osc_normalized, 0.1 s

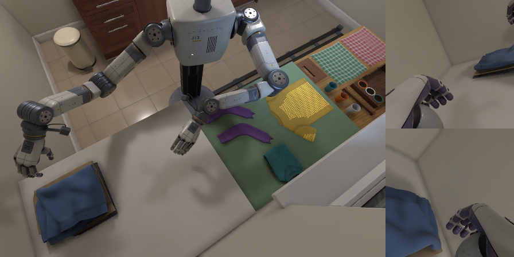R 551 -738 202, 17 -23 -96, 87 -42 26, 53, tips 15 13 125, 21 81 126, 4 81 125, -13 82 122, -28 84 110. L 554 -224 137, 19 -51 -84, -72 51 -47, 57, tips 14 -11 124, 21 -83 125, 4 -83 125, -13 -83 121, -28 -86 109. Base. Camera 796 -230 914, -36 11 -93, 22 97 3

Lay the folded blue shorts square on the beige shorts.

[-0.009, 0.024, 0.015, 0.005, 0.009, -0.005, -0.12, 0.000, 0.000, 0.000, 0.000, 0.000, 0.000, 0.000, 0.000, 0.000, 0.000, 0.000, 0.000, 0.000, 0.000, 0.000, 0.000, 0.000, 0.000, 0.000, 0.000, 0.000, -0.19, 0.000, 0.000, 0.000, 0.000, 0.000, 0.000, 0.000, 0.000, 0.000, 0.000, 0.000, 0.000, 0.000, 0.000, 0.000, 0.000, 0.000, 0.000]
